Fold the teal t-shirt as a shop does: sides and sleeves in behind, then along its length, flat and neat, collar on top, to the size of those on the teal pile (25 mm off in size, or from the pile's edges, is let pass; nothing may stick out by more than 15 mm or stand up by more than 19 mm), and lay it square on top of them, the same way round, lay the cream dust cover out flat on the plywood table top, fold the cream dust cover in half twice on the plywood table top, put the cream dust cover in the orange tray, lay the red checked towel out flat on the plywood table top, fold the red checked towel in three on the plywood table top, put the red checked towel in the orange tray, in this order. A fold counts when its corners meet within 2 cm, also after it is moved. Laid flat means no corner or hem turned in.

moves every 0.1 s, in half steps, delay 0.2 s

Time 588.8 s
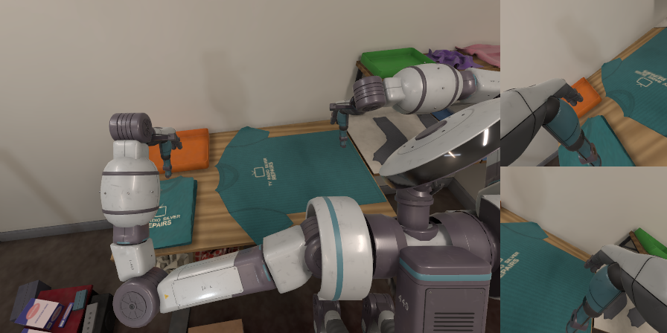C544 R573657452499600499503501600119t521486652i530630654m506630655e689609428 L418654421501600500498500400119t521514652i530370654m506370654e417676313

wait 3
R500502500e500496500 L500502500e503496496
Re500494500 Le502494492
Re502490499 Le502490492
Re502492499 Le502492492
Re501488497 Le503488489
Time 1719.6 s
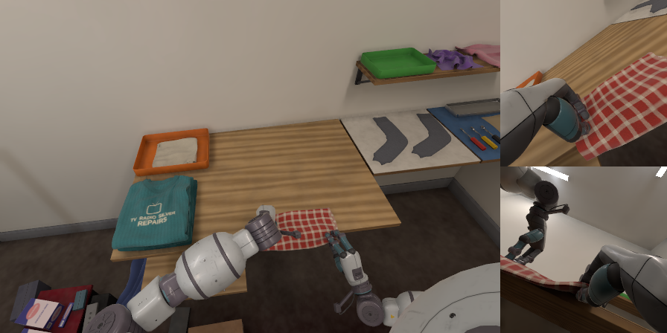C544 R558718374469509595497400508000t521543655i530564655m506564655e682708289 L500715382500600506504506400006t522455652i530428654m506428654e404679290

Rt503533487i498478490m501490494
Rt505542480i498472486m501486492
hold
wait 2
Rm503488494
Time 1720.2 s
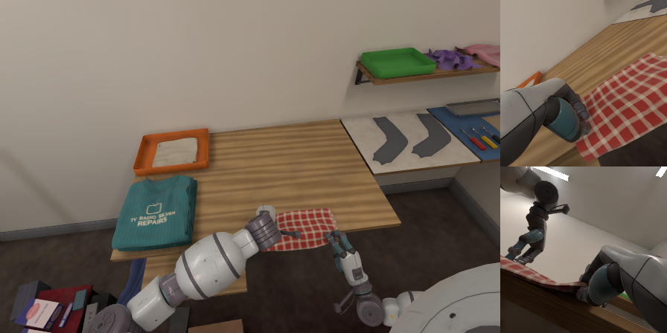C544 R558718374469509595497400508000t522545654i530563655m504562654e682708289 L500715382500600506504506400006t522455652i530428654m506429654e404679290

Rt505541481
hold
hold
hold
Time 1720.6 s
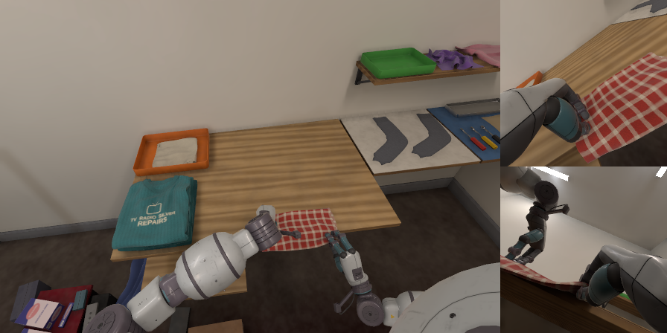C544 R558718374469509595497400508000t522545654i530563655m506562654e682708289 L500715382500600506504506400006t522455652i530428654m506429654e404679290

L500496500i500499500
L500492500t500504501i500497501m500497501
L500488500t500505501i500496501m500496500
L500488500m500496500
L499488498i500498500
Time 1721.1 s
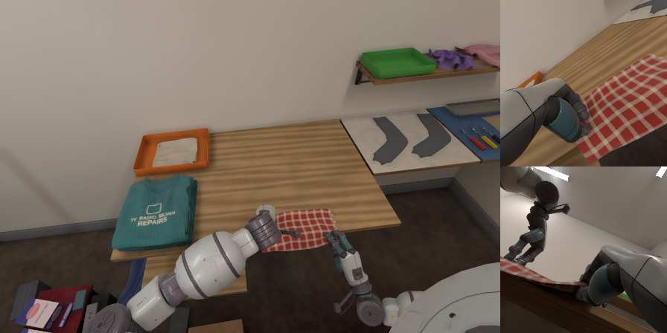C544 R558718374469509595497400508000t522545654i530563655m506562654e682708289 L500714382500600506504506400012t522458653i530426655m506426655e404678290

L499488498
hold
hold
hold
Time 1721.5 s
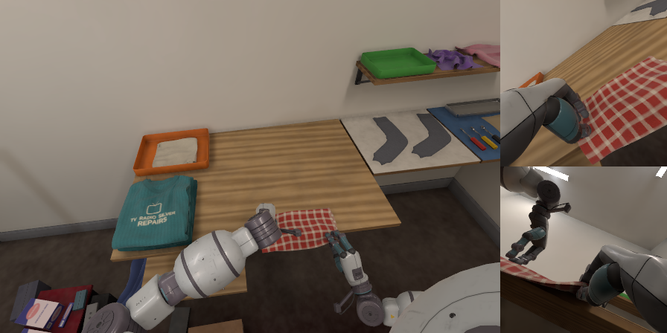C544 R558718374469509595497400508000t522545654i530563655m506562654e682708289 L500711382500600506504506400016t522460653i530424655m506424655e404677291

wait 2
L501488497504502500500t500503500i500497500m500498500
L502476492509502500500t500507500i500494500m500494500
L502472483514502501500t500509500i500491500m500491500
L501476477519502501500t500511500i500489500m500489500
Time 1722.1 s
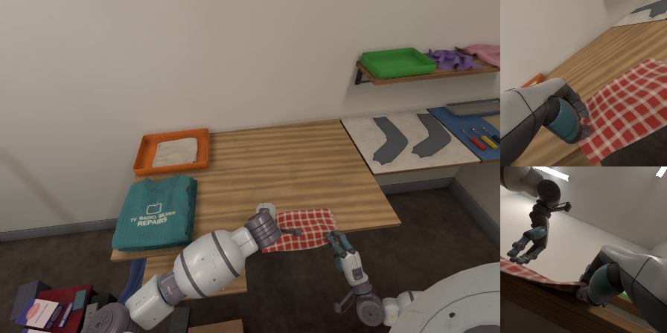C544 R558718374469509595497400508000t522545654i530563655m506562654e682708289 L501709381500600509503509400021t522462653i530421655m506421655e403677290

L502488471526502501500t500511500i500489500m500489500
R500500500 L502496467531500501500t500512500i500489500m500489500e479512454
L504504461532500500500t500512500i500489500m500489500e481516449
L505504460534500499500t500512500i500489500m500489500
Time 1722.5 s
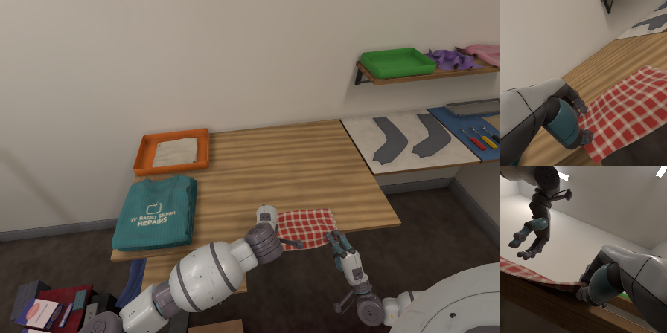C544 R558718374469509595497400508000t522545654i530563655m506562654e682708289 L501706377499597526502526403048t521476653i530408655m505408655e400678283

L504506459535500501500t500511500i500489500m500489500
L504506459533500502500t500511500i500489500m500489500
L504508461532500500500
L504508463532500500500e493526447
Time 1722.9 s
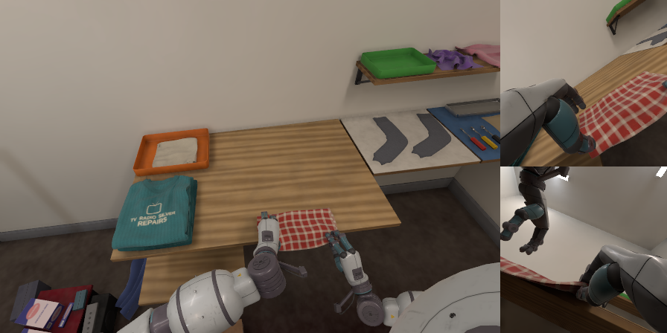C544 R558718374469509595497400508000t522545654i530563655m506562654e682708289 L502706369499588548502548412076t521490654i530394655m505394655e397683272

L504508466535500501500e494524448
L503508469535500501500
L503510473532500500500
L502512478532500500500
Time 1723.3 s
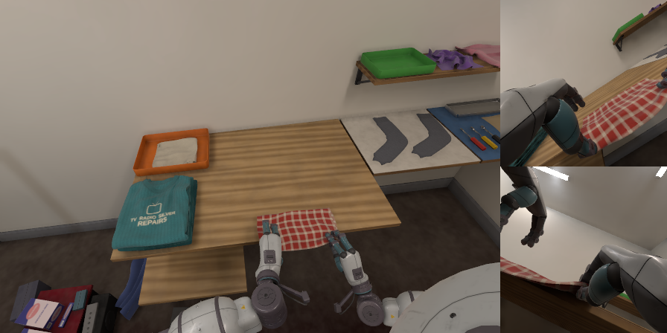C544 R558718374469509595497400508000t522545654i530563655m506562654e682708289 L502706363498574567502567426084t521494654i530390655m505390655e396688262

L502516483535500501500
L502522483535500501500
L502526483533500502500e511528471
L501532486532500500500e512526477
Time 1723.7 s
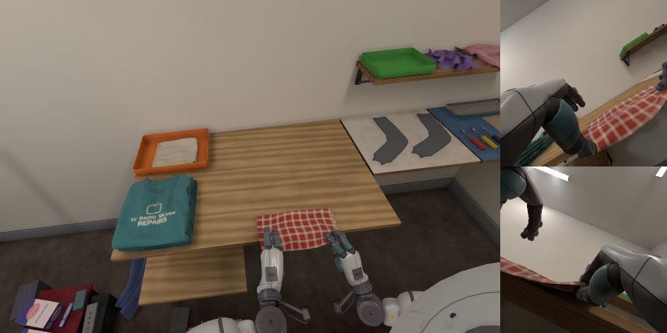C544 R558718374469509595497400508000t522545654i530563655m506562654e682708289 L503708360498556583501583444084t521494654i530390655m505390655e397695253

L502536487534500499500e517530481
L502540487534500499500e521534484
L501542490533500502500e523534492
L501544493533500502500
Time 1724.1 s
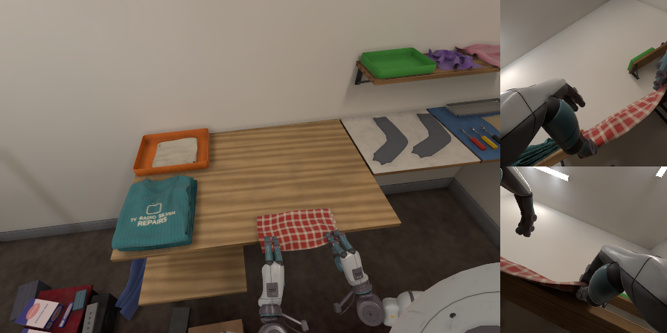C544 R558718374469509595497400508000t522545654i530563655m506562654e682708289 L503714357498535594501594465084t521494654i530390655m505390655e400700249

L502542495531500501500
L500538496525498500500
L502526499519498501500
L500520500513500499500
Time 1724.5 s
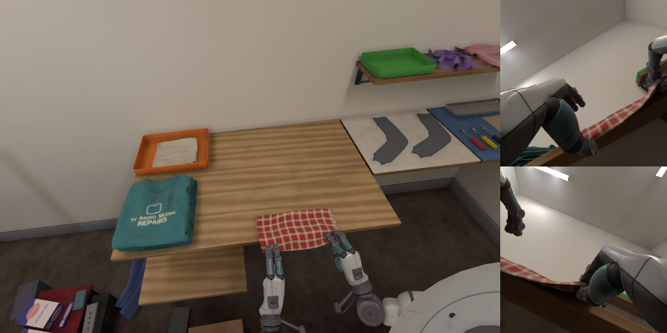C544 R558718374469509595497400508000t522545654i530563655m506562654e682708289 L503721355498514599500599486084t521494654i530390655m505390655e405707248

L500510500507500501500
hold
hold
hold
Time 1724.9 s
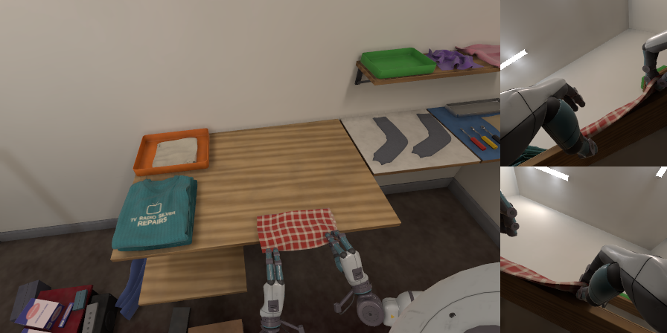C544 R558718374469509595497400508000t522545654i530563655m506562654e682708289 L503723355498508600500600492084t521494654i530390655m505390655e408709249

L499502503
L499502507
L500500512
L499498514
L498498517499500498500
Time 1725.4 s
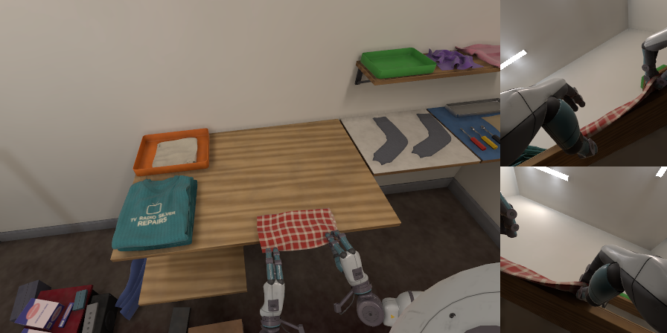C544 R558718374469509595497400508000t522545654i530563655m506562654e682708289 L503723357498508600500600492084t521494654i530390655m505390655e408709249

L497500520
L497500520
L498500522
L498500522e500496516
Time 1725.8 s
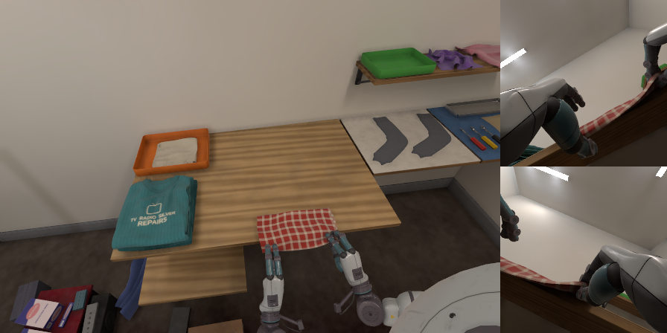C544 R558718374469509595497400508000t522545654i530563655m506562654e682708289 L503723360498509600501600491084t521494654i530390655m505390655e408710251

L498500522
L497500520
L498500522
L498498524
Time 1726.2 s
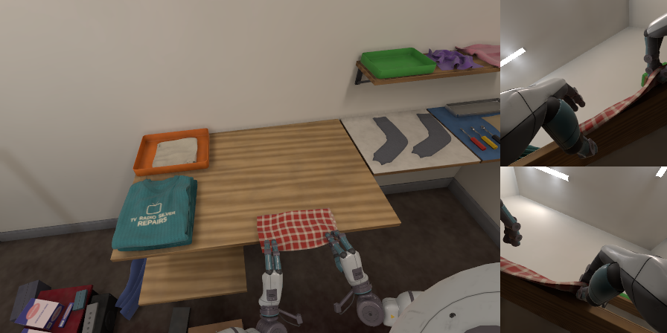C544 R558718374469509595497400508000t522545654i530563655m506562654e682708289 L503723365498509600501600491084t521494654i530390655m505390655e409710254

L497498527
L497500527
L498500524
L497500523
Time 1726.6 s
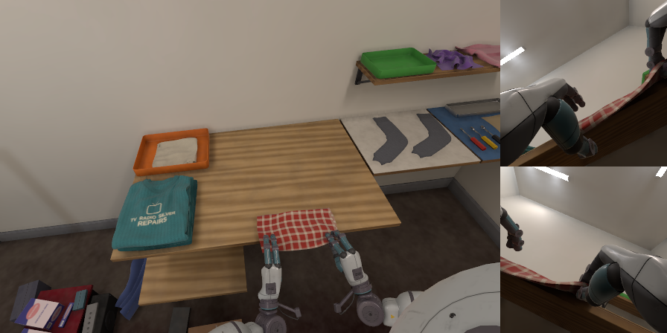C544 R558718374469509595497400508000t522545654i530563655m506562654e682708289 L502723370498508600501600492084t521494654i530390655m505390655e410710256

L497498520
L498498517
L500496512
L499492507
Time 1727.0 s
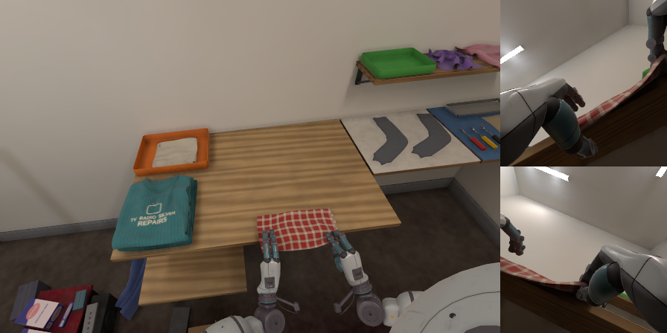C544 R558718374469509595497400508000t522545654i530563655m506562654e682708289 L501723374498509600500600491084t521494654i530390655m505390655e411710258

L500486500
L501482497
L502480495e489488501
L501482490
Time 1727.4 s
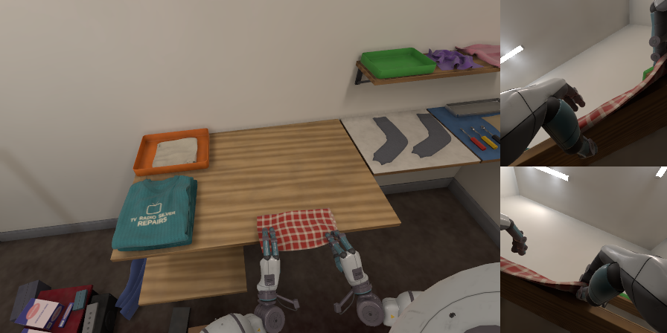C544 R558718374469509595497400508000t522545654i530563655m506562654e682708289 L501720375498509600501600491084t521494654i530390655m505390655e410710258

L501484486
L502488483
L500486484
L501486486
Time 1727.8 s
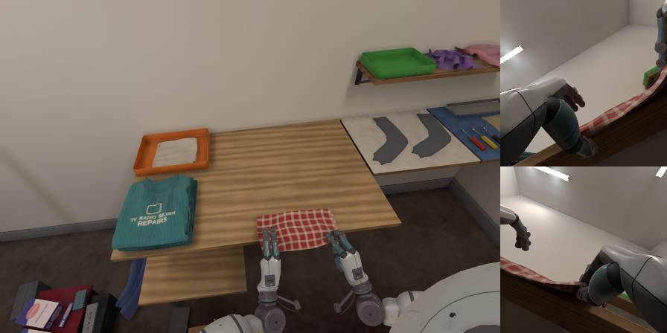C544 R558718374469509595497400508000t522545654i530563655m506562654e682708289 L502717372498509600501600491084t521494654i530390655m505390655e409708257

L500484488
L501484493
L500484496
L501488497
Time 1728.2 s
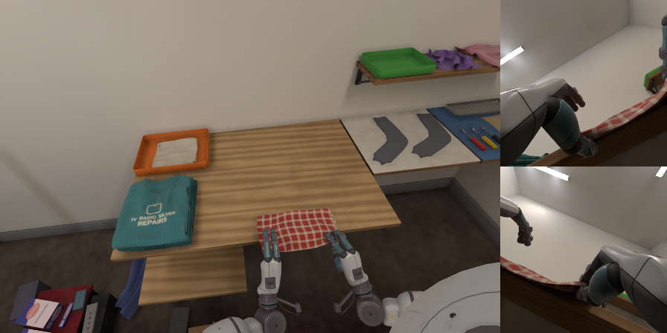C544 R558718374469509595497400508000t522545654i530563655m506562654e682708289 L502714370498509600501600491084t521494654i530390655m505390655e407707256

L500492500
L500496500
hold
hold
